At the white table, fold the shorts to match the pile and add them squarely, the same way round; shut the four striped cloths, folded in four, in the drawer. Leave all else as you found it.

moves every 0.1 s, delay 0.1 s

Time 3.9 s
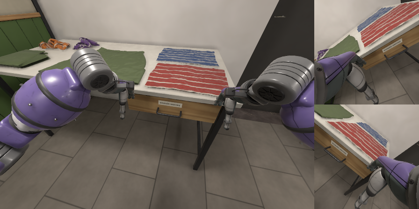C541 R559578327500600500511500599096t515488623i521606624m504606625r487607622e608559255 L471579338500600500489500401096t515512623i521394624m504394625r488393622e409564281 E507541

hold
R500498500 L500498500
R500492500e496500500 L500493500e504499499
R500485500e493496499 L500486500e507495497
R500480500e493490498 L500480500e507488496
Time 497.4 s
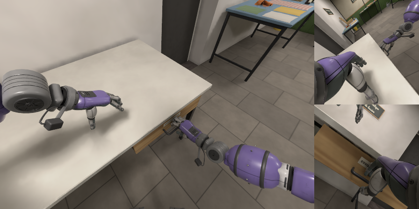C552 R525646323460578548449438560039t515521624i521573625m504578625r488573622e602580247 L455594308500600500429500430096t515511623i521396625m504396625r487395622e378532248 E500552

R505492493t501512498i499493499m500497499
R508485488
R512479485t499492501i500506501m500497500r500502500
R511480485t499487502i500509501m500500501r500503500
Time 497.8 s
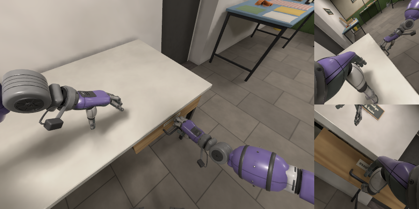C552 R527642320460578547449438560025t516531622i521567625m504576625r488573622e606578244 L455594308500600500429500430096t515511623i521396625m504396625r487395622e378532248 E500552

R508485489t499492502i500505501m500498501r500499500
R506488493t500493500i500505500m500503500r500504500
R506490494t500499500i501500500m500499500r500500499
R505490494t500494500i500505500m500505500r500506500
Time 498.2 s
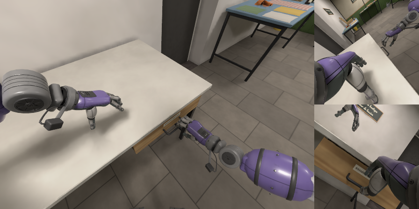C552 R531634315460579547449438560041t515519624i521575626m504575626r488575622e612572239 L455594308500600500429500430096t515511623i521396625m504396625r487395622e378532248 E500552

R504490493t500499500i500501500m500501500r500501500
R505491493t500494500i500506500m500506500r500506500
R505491494t501500500i500501500m500500499r499500500
R505490495t500495500i500505500m500505500r500505500
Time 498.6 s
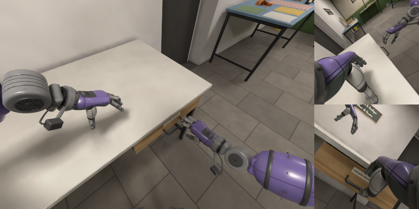C552 R533630313460579547449438560049t515515624i521579626m504579626r488580622e615568237 L455594308500600500429500430096t515511623i521396625m504396625r487395622e378532248 E500552

R505490494t500499500i500501500m500501500r500501500
R507490494499500500500t500494500i500506500m500506500r500506500
R509489495t500499500i500501500m500501500r500501500
R513489495498500499500t500494500i500505500m500505500r500505500
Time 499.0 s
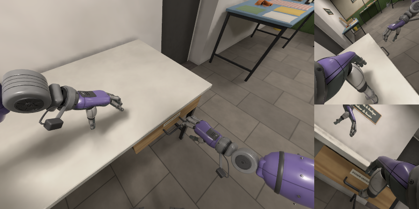C552 R536626310460579547449439560056t515511624i521583626m504583625r487583622e618564235 L455594308500600500429500430096t515511623i521396625m504396625r487395622e378532248 E500552

R516488495498500498500t500498500i500501500m500501500r500501500
R517487496497500497500t500494500i500506500m500506500r500506500
R517487496497500497500t500497500i500502500m500502500r500501500
R517487496497500498500t500494500i500506500m500506500r500506500
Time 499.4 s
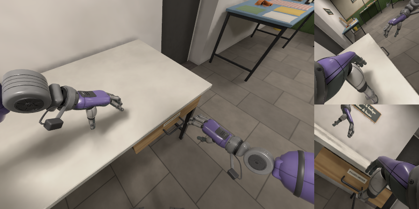C552 R543621308463582544447442562065t515507624i521587626m504587625r487588622e622555233 L455594308500600500429500430096t515511623i521396625m504396625r487395622e378532248 E500552

R517488495497500498500i500503500m500502500r500502500
R517488495497500498500t500494500i500506500m500507500r500507500
R517488496498500498500t500495500i500505500m500502500r500502500
R514489497498500498500t500494500i500506500m500507500r500507500
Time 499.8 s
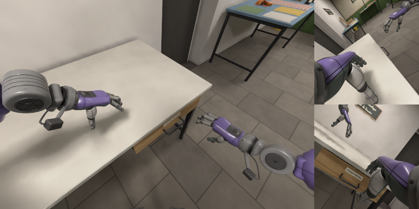C552 R550615306466585540445447565077t515500625i521593626m504592625r487593622e625544231 L455594308500600500429500430096t515511623i521396625m504396625r487395622e378532248 E500552

R511492497498500498500t500491499i500509499m500510500r500509500
R506495498r500509500
hold
hold
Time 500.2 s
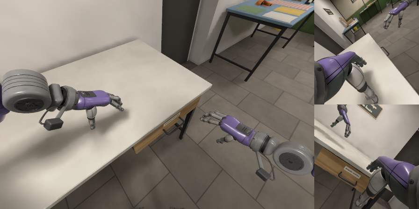C552 R555612304468587538444450566096t515490624i521604625m504603626r487603622e627537230 L455594308500600500429500430096t515511623i521396625m504396625r487395622e378532248 E500552

hold
E503499
E519496
E545491
E578484
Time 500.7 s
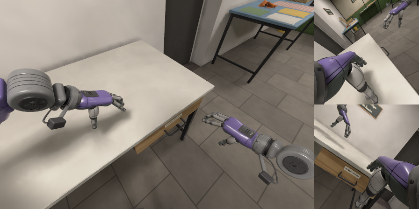C552 R558612302469587540447450568096t515489623i521604625m504604625r487604622e626537225 L458594310500600500426500433096t515511623i521396625m504396625r487395622e379532253 E502551

E608478
E633473
E648470
E655468
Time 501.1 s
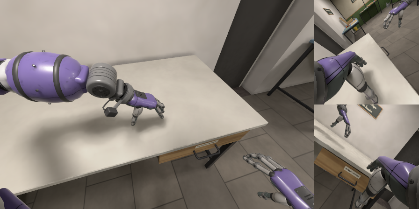C546 R584614267490587549483450585096t515489623i521604625m504604625r487604622e611539168 L499596319500600500404500473096t515511623i521396625m504396625r487395622e402534304 E529546

E650469
E636472
E611477
E581483
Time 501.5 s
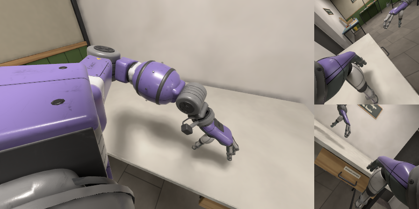C539 R591617209521587545537450578096t515489623i521604625m504604625r487604622e553542113 L553599301500600500407500536096t515511623i521396625m504396625r487395622e466537346 E565539

E547490
hold
hold
hold
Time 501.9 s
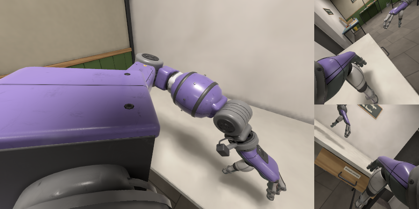C536 R585618190531587540553450569096t515489623i521604625m504604625r487604622e527543104 L567600288500600500416500555096t515511623i521396625m504396625r487395622e492538351 E578536

hold
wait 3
B498500505
B494500512
B490499521
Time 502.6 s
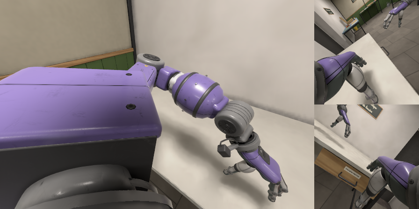C536 R585618189531587540553450568096t515489623i521604625m504604625r487604622e526543104 L568600288500600500417500555096t515511623i521396625m504396625r487395622e493538350 E578536

B485498530
B482497538
B479496544
B476496551
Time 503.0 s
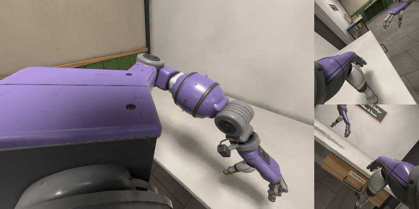C536 R585618189531587540553450568096t515489623i521604625m504604625r487604622e526543103 L568600288500600500417500555096t515511623i521396625m504396625r487395622e496538351 E578536

B473495559
B470495564
B468494569
B466494573
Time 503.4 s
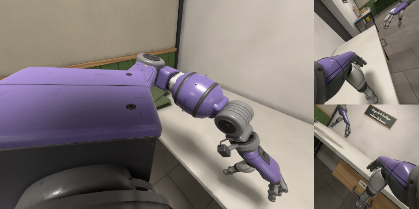C536 R585618189531587539553450568096t515489623i521604625m504604625r487604622e525543103 L568600288500600500417500555096t515511623i521396625m504396625r487395622e498538351 E578536

B464493577
B463493579
B463492580
B462492582
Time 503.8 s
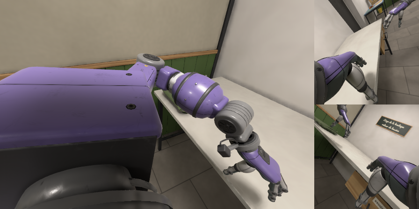C536 R585618189531587539553450568096t515489623i521604625m504604625r487604622e525543103 L568600288500600500417500555096t515511623i521396625m504396625r487395622e499538351 E578536

B462492582
B462493582
B464493579
B464493578
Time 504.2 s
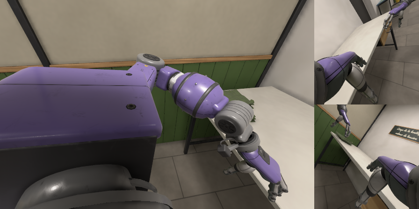C536 R585618189531587539553450568096t515489623i521604625m504604625r487604622e525543103 L568600288500600500417500555096t515511623i521396625m504396625r487395622e499538350 E578536

B466494572
B467494570
R500500500 B470494565
B473495559
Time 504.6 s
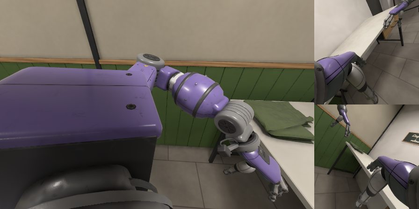C536 R585618189531587539553450568096t515489623i521604625m504604625r487604622e526543103 L568600288500600500417500555096t515511623i521396625m504396625r487395622e498538351 E578536

B476496551
B479497544
B483497537
B486498530
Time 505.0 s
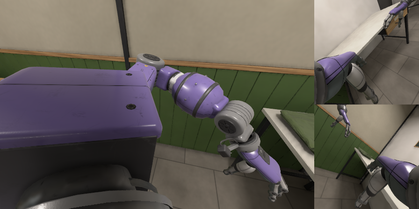C536 R585618189531587539553450568096t515489623i521604625m504604625r487604622e526543104 L568600288500600500417500555096t515511623i521396625m504396625r487395622e496538351 E578536

B490499522
B494499513
hold
hold
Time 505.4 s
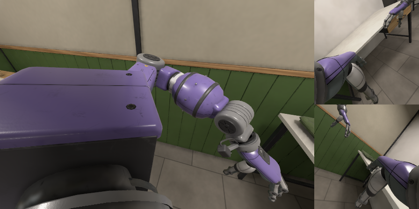C536 R585618189531587539553450568096t515489623i521604625m504604625r487604622e527543104 L568600288500600500417500555096t515511623i521396625m504396625r487395622e493538350 E578536

hold
hold
hold
hold
